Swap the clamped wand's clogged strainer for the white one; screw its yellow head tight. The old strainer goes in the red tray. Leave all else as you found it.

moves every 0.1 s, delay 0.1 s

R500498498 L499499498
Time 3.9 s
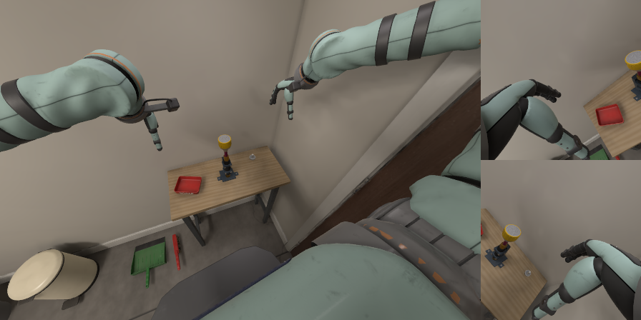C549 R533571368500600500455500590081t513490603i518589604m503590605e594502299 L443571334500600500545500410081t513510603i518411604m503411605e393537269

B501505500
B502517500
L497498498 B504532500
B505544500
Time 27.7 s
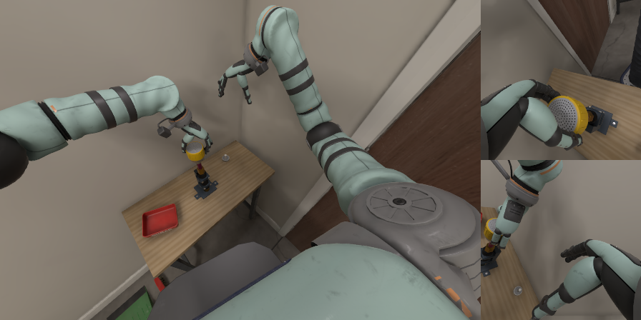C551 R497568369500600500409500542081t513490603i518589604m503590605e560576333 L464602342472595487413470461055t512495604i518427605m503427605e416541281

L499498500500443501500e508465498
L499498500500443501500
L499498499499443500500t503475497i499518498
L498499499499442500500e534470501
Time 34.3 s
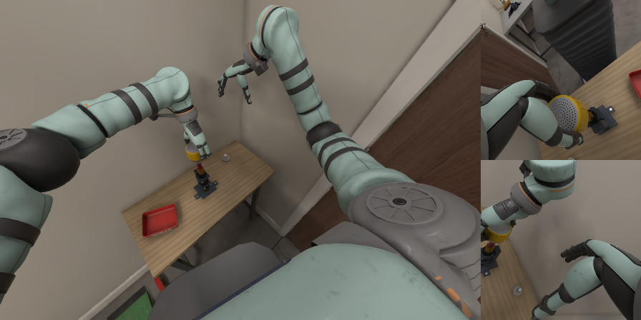C551 R497568368500600500409500542081t513490603i518589604m503590605e560576332 L464601341474595515420470551056t513495604i519426605m503426605e427546284

L501498501501443500500t503470495i499519498m501509499
L500498501501443500500t503467494i499522498m501510499
L500498501500443501500e491476494
L500498500500443501500t503469495i498521498
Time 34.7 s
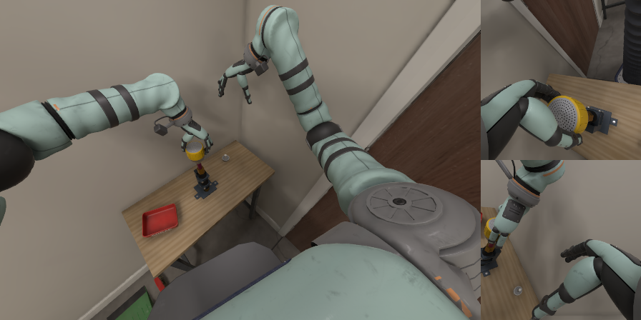C551 R497568369500600500409500542081t513490603i518589604m503590605e560576333 L464601342471595490409470471055t512494604i519426605m503426605e416540281

Re498500500 L500498500500443501500t503470495i498520498m500509499e508465497
L499498500499443501500t504471495
L499498499499443501500t504472496i499519498m501508499
L499498499499443502500t504473496e536469501
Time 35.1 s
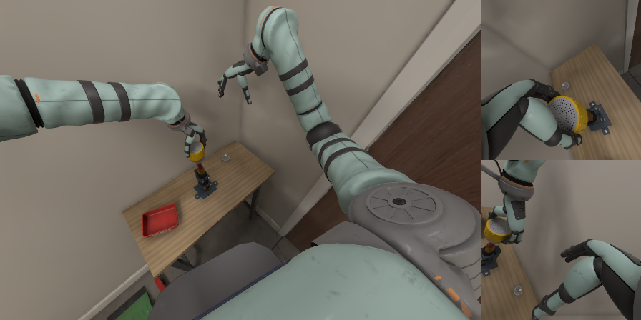C551 R497568369500600500409500542081t513490603i518589604m503590605e560576333 L464601342490595471465470412055t512494604i518426605m503426605e418525279

L499498499498443501500t504474496i499518498
L499498498498443501500
L499498498498443501500e531497504
L499498497499443501500e513512507
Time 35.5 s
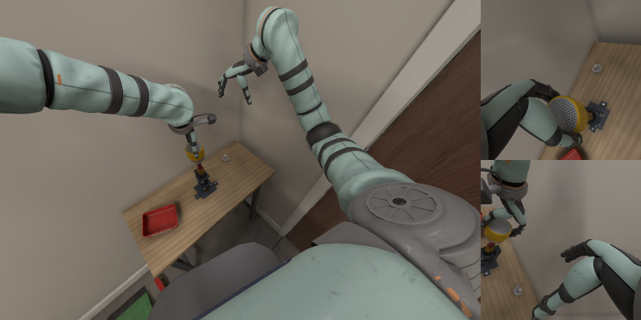C551 R496568369500600500409500542081t513490603i518589604m503590605e560577333 L464601342516595473545469416056t512494604i518426605m503426605e433514279

L499498497499447501500t503476497i499518499m501508499e503521509
L499498498499467500500t503478497i499517499
L500498499499489499500t502480498i499515499m501507499
Lt502481498
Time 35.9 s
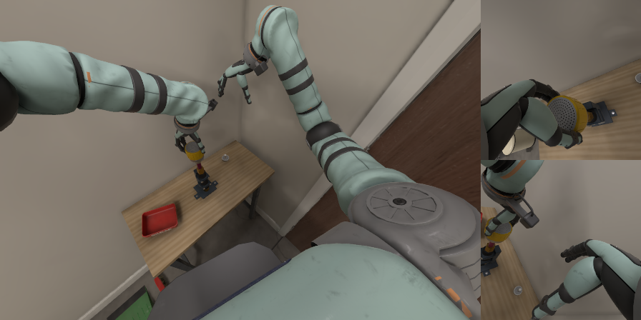C551 R496568369500600500409500542081t513490603i518589604m503590605e559576333 L463601342529595490589470467056t513493604i517425605m503426605e437517281

hold
L500498499499500499500t502485499i500512500m500505500
Lt501495500i500504500m500502500
L500498499499501499500t500501500i500499500m500499500
